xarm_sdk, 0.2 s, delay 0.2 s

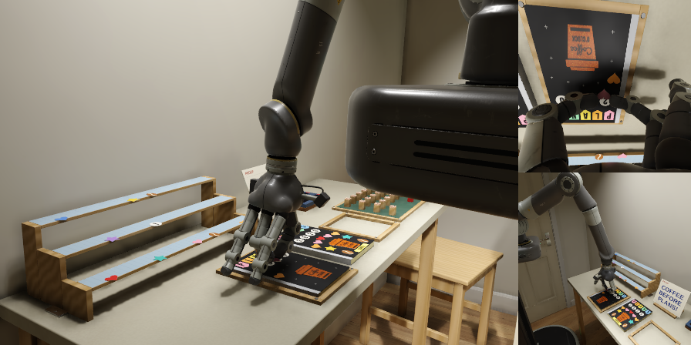R 521 -176 39, 2 6 -100, -18 98 5, 16, tips 0 -22 158, 30 112 167, 0 17 160, -30 114 166. Base. Camera -62 492 399, 67 -71 -21, -73 -69 2
arm.set_servo_cartesian([520.6, -175.8, 39.0, 176.9, 1.9, -169.7])
arm.set_gripper_position(91)
arm.move_thumb(0.0, -22.1, 157.7)
arm.move_index(30.3, 112.3, 166.8)
arm.move_middle(0.0, 17.5, 160.2)
arm.move_ring(-30.3, 114.4, 165.7)
base.move(0.0, 0.0, 0.0)

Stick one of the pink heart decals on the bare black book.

arm.set_servo_cartesian([509.0, -188.1, 18.4, 177.0, 1.4, -169.7])
arm.set_gripper_position(10)
arm.move_thumb(0.0, -20.1, 156.7)
arm.move_index(30.3, 112.2, 166.9)
arm.move_middle(0.0, 14.4, 158.9)
arm.move_ring(-30.3, 117.1, 163.8)
